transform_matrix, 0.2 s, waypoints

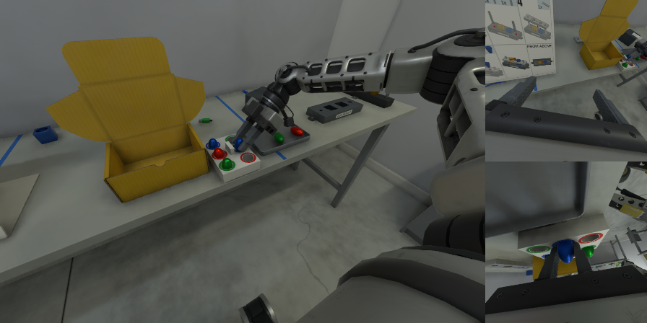R 468 -218 46, -2 70 -71, -100 -2 0, 28. L 284 336 218, 72 -38 -58, -45 -89 2, 110. Base. Head -28 42. Camera 114 -39 335, 66 -35 -67, -47 -88 0
right matrix: 0.010 -1.000 -0.017 0.468 -0.710 -0.019 0.704 -0.218 -0.704 0.005 -0.710 0.046; gripper: 0.028
left matrix: 0.525 -0.451 0.722 0.284 -0.245 -0.892 -0.379 0.336 0.815 0.022 -0.578 0.218; gripper: 0.110
base: 0.000 0.000 0.000
head: -0.489 0.731

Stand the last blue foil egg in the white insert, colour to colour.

right matrix: 0.011 -1.000 -0.016 0.467 -0.710 -0.019 0.704 -0.219 -0.704 0.004 -0.711 0.046; gripper: 0.043
left matrix: 0.525 -0.451 0.722 0.284 -0.245 -0.892 -0.379 0.335 0.815 0.022 -0.578 0.218
